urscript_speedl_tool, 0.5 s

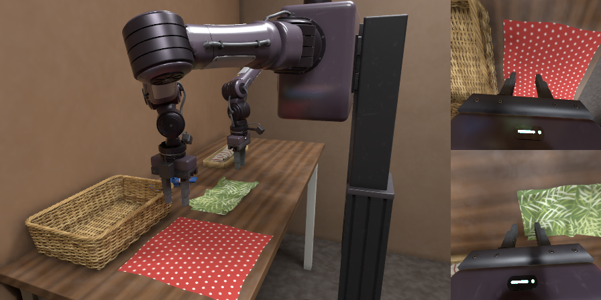R 45 413 1184, 1 100 0, -44 0 -90, 36. L -138 368 783, 0 100 0, 92 0 -40, 41. Base. Camera 489, -1 29 96, 100 3 0

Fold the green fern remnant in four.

speedl(in_tool([-0.005, 0.010, 0.051, -0.02, 0.00, -0.03]), a=5) # right
rq_move(172) # right
speedl(in_tool([0.000, 0.001, 0.000, 0.00, 0.00, 0.00]), a=5) # left
rq_move(160) # left
set_base([0.001, 0.000, 0.000])
